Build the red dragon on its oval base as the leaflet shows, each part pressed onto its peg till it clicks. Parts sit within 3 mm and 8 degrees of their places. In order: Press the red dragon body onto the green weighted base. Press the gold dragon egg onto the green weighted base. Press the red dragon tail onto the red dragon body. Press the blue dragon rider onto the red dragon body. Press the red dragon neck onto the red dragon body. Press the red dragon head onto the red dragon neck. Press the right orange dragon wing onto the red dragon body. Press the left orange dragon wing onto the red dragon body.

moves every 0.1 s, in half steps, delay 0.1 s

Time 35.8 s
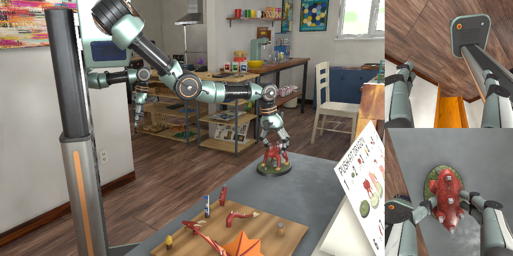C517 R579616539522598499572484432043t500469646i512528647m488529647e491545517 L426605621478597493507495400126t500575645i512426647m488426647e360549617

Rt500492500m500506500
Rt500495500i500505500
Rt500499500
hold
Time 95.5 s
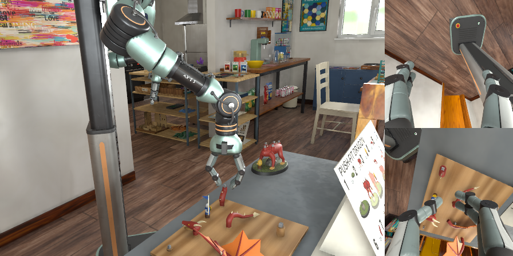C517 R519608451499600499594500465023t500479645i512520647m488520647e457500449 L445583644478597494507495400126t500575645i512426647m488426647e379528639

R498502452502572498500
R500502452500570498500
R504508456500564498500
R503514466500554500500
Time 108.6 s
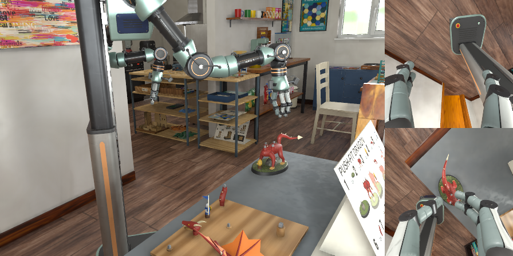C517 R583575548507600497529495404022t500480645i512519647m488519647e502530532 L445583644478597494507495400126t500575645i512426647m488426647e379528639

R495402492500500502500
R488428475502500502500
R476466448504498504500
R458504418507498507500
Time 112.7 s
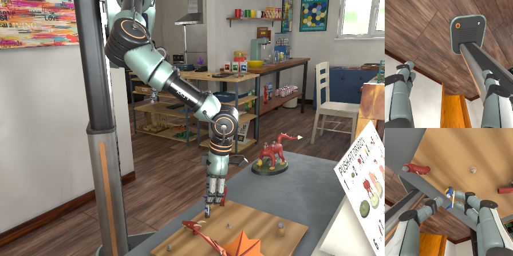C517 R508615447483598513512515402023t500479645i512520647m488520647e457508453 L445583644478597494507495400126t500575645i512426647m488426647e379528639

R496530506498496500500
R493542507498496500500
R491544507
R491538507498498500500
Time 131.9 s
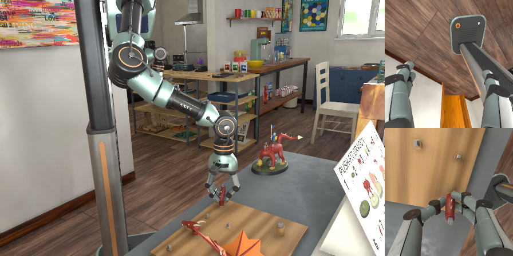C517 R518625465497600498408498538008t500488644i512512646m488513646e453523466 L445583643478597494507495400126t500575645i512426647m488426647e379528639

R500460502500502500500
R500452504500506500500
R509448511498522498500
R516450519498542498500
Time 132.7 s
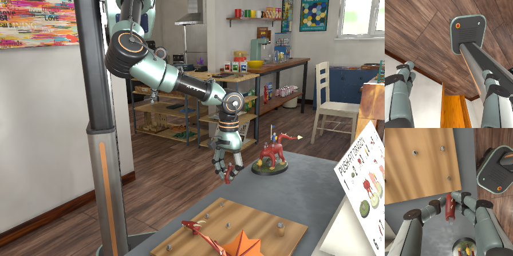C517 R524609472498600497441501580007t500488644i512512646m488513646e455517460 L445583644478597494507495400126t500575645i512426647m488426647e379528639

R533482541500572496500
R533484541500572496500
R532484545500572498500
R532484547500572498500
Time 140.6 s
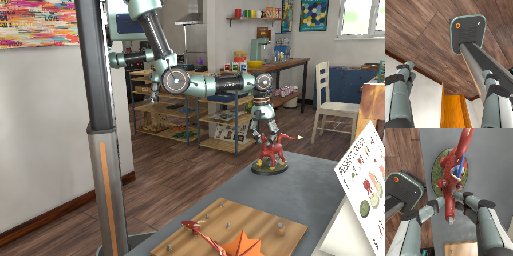C517 R565605534510599501581492442019t500482645i512518646m488519646e481542519 L445583644478597494507495400126t500575645i512426647m488426647e379528639

Rt500497500
Rt500498501
R496488498
R494472496
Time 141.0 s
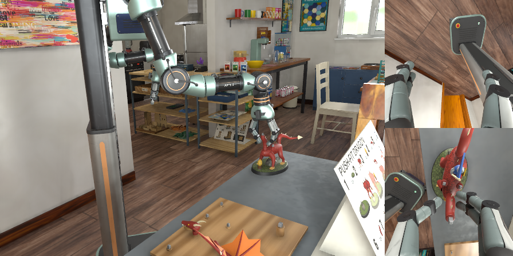C517 R565605534510599501581492442026t500478645i512521646m488521646e481542519 L445583644478597494507495400126t500575645i512426647m488426647e379528639

R495460494
R495460494
R495456494
R493448491500502500500
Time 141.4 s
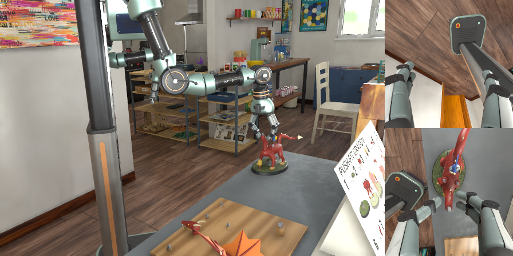C517 R564597533511599501581492442027t500477646i512521646m488521646e480542517 L445583644478597494507495400126t500575645i512426647m488426647e379528639

R484456475502512500500
R474476450502528502500
R462498423504542502500
R450514404504554502500
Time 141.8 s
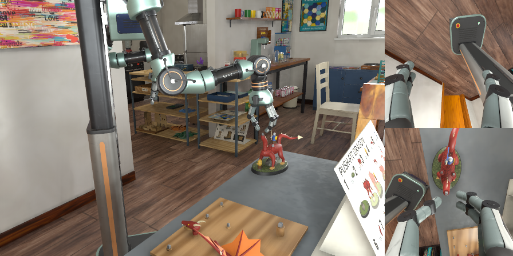C517 R561590526510599500572493431027t500477646i512521646m488521646e476541505 L445583644478597494507495400126t500575645i512426647m488426647e379528639

R442520395504560504500
R442522397506562504500
R440522399506564502500
R438522403504566502500
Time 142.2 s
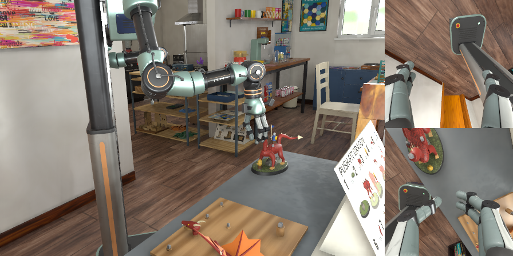C517 R548595503507600500535497406027t500477646i512521646m488521646e466534480 L445583644478597494507495400126t500575645i512426647m488426647e379528639

R434524402504568504500
R436524404504568504500
R439524409504570504500
R443524415503570506500
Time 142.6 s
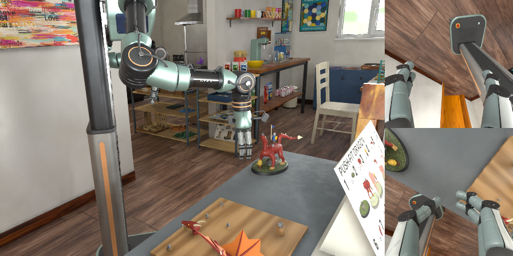C517 R534600482504600499485500401027t500477646i512521646m488521646e458517460 L445583644478597494507495400126t500575645i512426647m488426647e379528639

R451522432502562506500
R460518447500552504500
R475510468500536502500
R486506481500522502500
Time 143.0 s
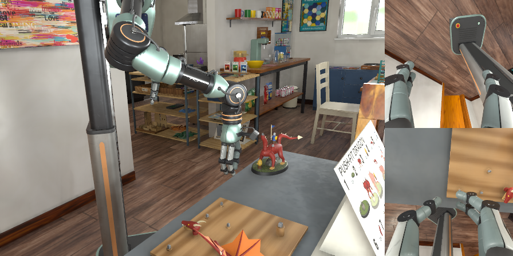C517 R524605468501600499445500417027t500477646i512521646m488521646e456508453 L445583643478597494507495400126t500575645i512426647m488426647e379528639

R493502493500510502500
hold
hold
hold
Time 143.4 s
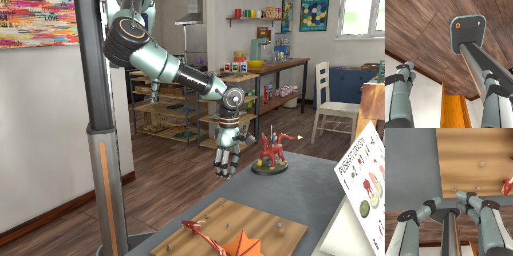C517 R523606467500600500439500421027t500477646i512521646m488521646e456507453 L445583644478597494507495400126t500575645i512426647m488426647e379528639

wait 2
R500498502
R500498504
hold
R500498502
hold
B499499500
B494495500
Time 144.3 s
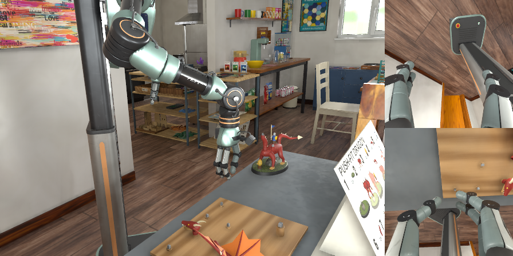C517 R523606467500600500439499421027t500477646i512521646m488521646e456508453 L445583644478597494507495400126t500575645i512426647m488426647e379528638

B484486500
B473476500
B464468500
B459464500
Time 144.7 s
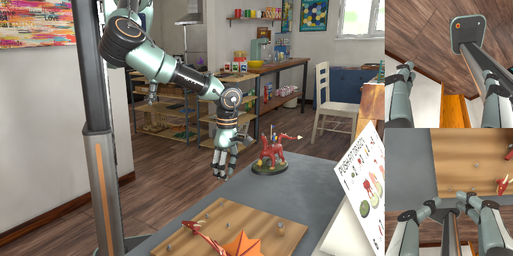C517 R518605460499600499439499421027t500477646i512521646m488521646e448507442 L440583636477597493507495400126t500575645i512426647m488426647e371527628

B456461500
B457462500
B462466500
B469473500
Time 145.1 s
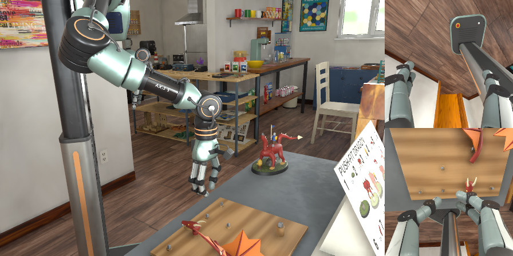C517 R502606437500600500439500421027t500477646i512521646m488521646e434508422 L423583614478597494507496400126t500575645i512426647m488426647e357528608

B478481500
B489491500
hold
hold
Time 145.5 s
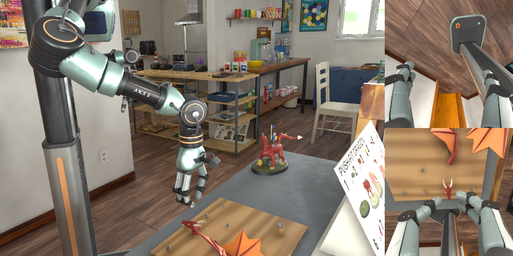C517 R495606429500600500439500421027t500477646i512521646m488521646e429508416 L417583605478597494507496400126t500575645i512426647m488426647e352528602

hold
hold
hold
hold
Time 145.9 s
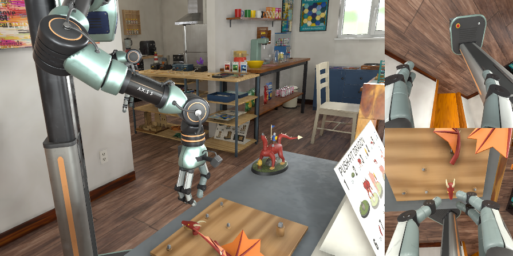C517 R497606430500600499439499421027t500477646i512521646m488521646e429508416 L418583607477597493507495400126t500575645i512426647m488426647e352528601

hold
hold
hold
R500510502t500495500i500505501m500505501
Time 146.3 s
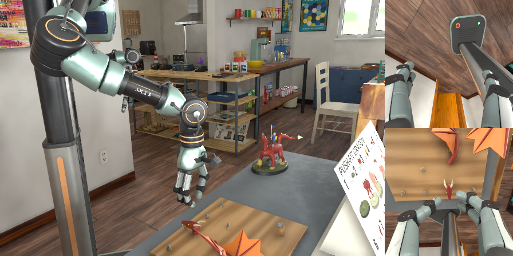C517 R496606429500600500439500421027t500477646i512521646m488521646e429508416 L418583606478597494507495400126t500575645i512426647m488426647e352528601

R500522502
R500524502i500504500
R500520502t500499500m500502500
R498514502
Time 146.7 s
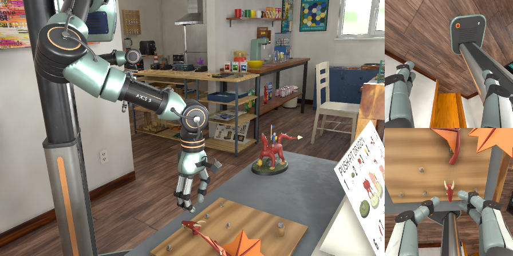C517 R496610430500600500439500421036t500473646i512526647m488525647e428513420 L418583606478597494507495400126t500575645i512426647m488426647e352528601

R498508502
hold
hold
hold
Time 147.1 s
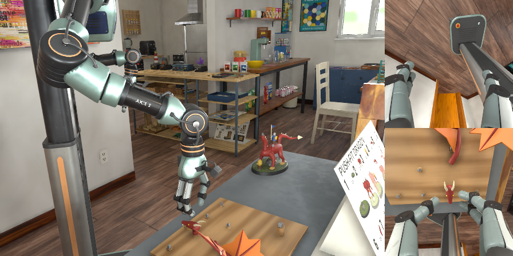C517 R496612430500600500439500421036t500473646i512526646m488526647e428515421 L418583606478597494507495400126t500575645i512426647m488426647e352528601

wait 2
R498514500500498498500
R496532500500498496500
R496544498500500496500
R498544498500500496500
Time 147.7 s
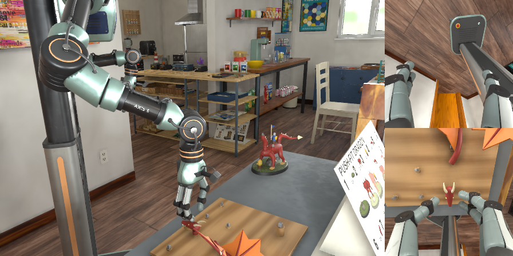C517 R496618429502600500440501420036t500473646i512526646m488526647e427519424 L418583606478597494507495400126t500575645i512426647m488426647e352528601

R500538500
R500530502
R500520502
R498512502
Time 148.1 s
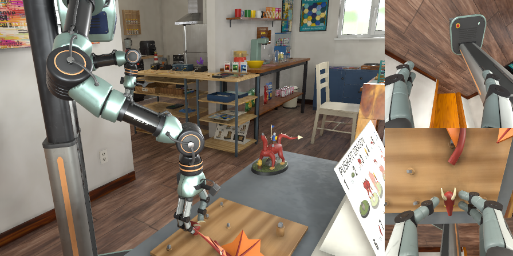C517 R496625429502600500440502420036t500473646i512526646m488526647e427524429 L418583606478597494507495400126t500575645i512426647m488426647e352528601

hold
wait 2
Rt500505500i500495500m500494500
hold
Rt500505500m500494500
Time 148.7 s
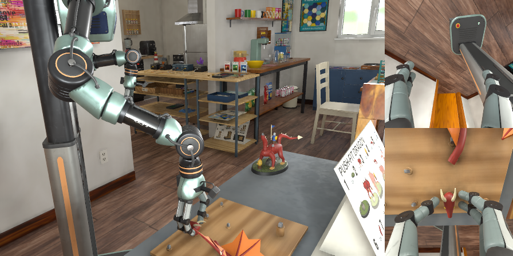C517 R496626429503600500440502420031t500475646i512524646m488523647e427525430 L418583606478597494507495400126t500575645i512426647m488426647e352528601

Rt500505500i500495500m500494500
Rt500505500i500496500m500494500
Rt500505500i500496500m500494500
Rt500503500i500495500m500497500
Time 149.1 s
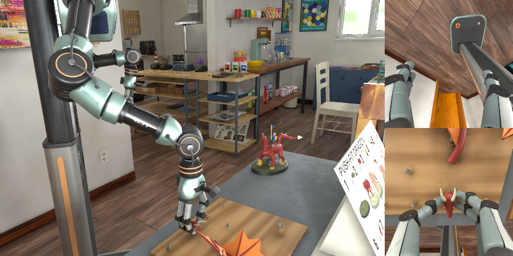C517 R496626429503600500440502420020t500481646i512519646m488517647e427525430 L418583606478597494507495400126t500575645i512426647m488426647e352528601

Rt500500499m500499499
Rt500500499i500499500
Rt500510496i500496498m500492497
Rt500518493i500490496m500486495
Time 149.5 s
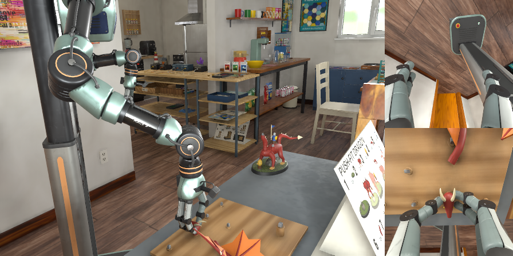C517 R496626429503600500440502420019t500480646i512516647m488517647e427525430 L418583606478597494507495400126t500575645i512426647m488426647e352528601

Rt500523490i500485494m500481493
R500492500
R498480500i500485494
R498464500
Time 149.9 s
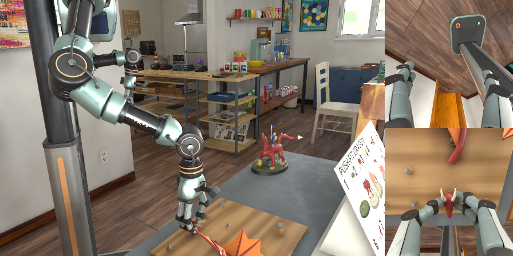C517 R496625429503600500440502420015t500483645i512516646m488515647e427523429 L418583606478597494507495400126t500575645i512426647m488426647e352528601

R500452500
R517440509498492500500
R542428524498482498500
R569426542496472498500
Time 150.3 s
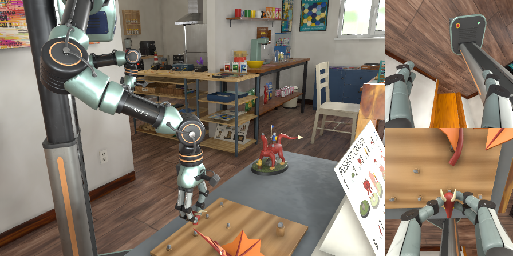C517 R498614430503600499443501418015t500483645i512516646m488515647e428517422 L418583606478597494507495400126t500575645i512426647m488426647e352528601

R585436559496464498500
R592446572498460500500
R592450580498460500500
R583454585500462502500
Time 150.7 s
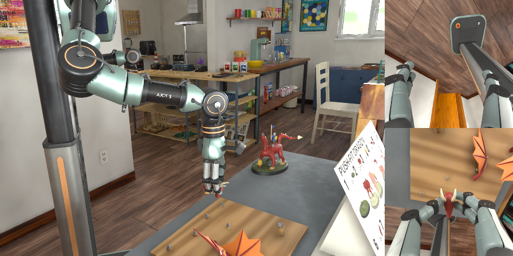C517 R517601443505600498467500406015t500483645i512516646m488515647e440526433 L418583606478597494507495400126t500575645i512426647m488426647e352528601

R581456591500462502500
R577458593500462502500
R574458598500460502500
R570460598500460502500
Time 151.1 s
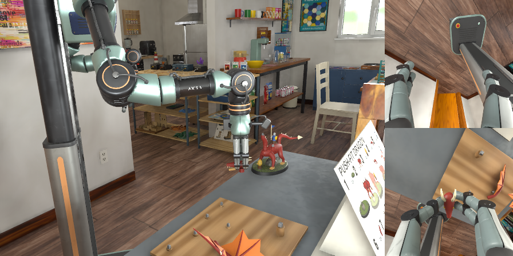C517 R535592462503600500496500400015t500483645i512516646m488515647e456534453 L418583606478597494507495400126t500575645i512426647m488426647e352528601

R568460602500460502500
R564460604500458502500
R560458605500456502500
R552462599500460500500
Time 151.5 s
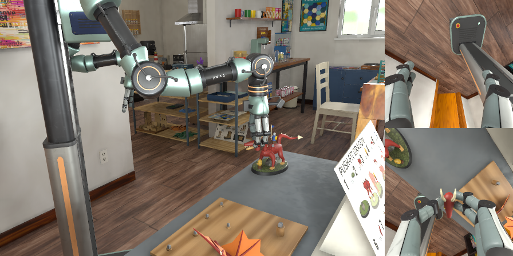C517 R550584484501600501527500404015t500483645i512516646m488515647e473532475 L418583607478597494507495400126t500575645i512426647m488426647e352528601

R541468584498466500500
R525476558498474500500
R513484535500484500500
R503492514
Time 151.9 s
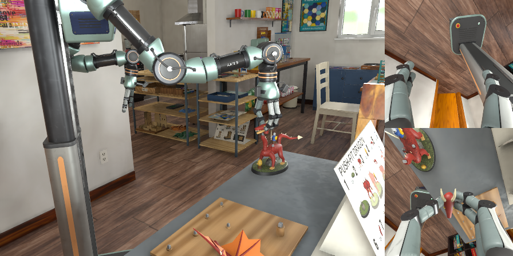C517 R558578500500600500548500413015t500483645i512516646m488515647e480527487 L418583607478597494507495400126t500575645i512426647m488426647e352528601

R500496502500498498500
hold
hold
hold
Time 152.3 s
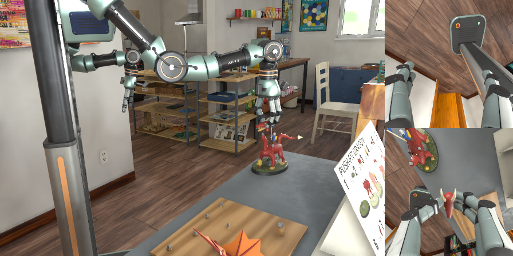C517 R559577501501600500550500413015t500483645i512516646m488515647e480527488 L418583607478597494507495400126t500575645i512426647m488426647e352528601

hold
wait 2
R496498498
hold
hold
